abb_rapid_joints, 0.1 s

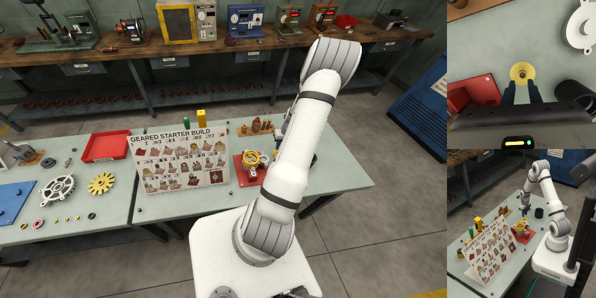R joints 39 42 111 0 28 -23, 447 -313 66, 0 0 -100, -27 -96 0, 26. Torso joints 559. Base. Head -15 53. Camera -5 130 782, 58 -15 -80, -26 -97 0
MoveAbsJ [39.0,42.0,110.8,0.0,27.5,-23.2], vmax, fine, tool0;
g_MoveTo 26.1;
Set_torso [559.1];
Set_base [0.0,0.0,0.0];
Set_head [-14.9,53.0];

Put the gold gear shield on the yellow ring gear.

MoveAbsJ [39.5,43.4,110.3,0.4,26.2,-24.5], vmax, fine, tool0;
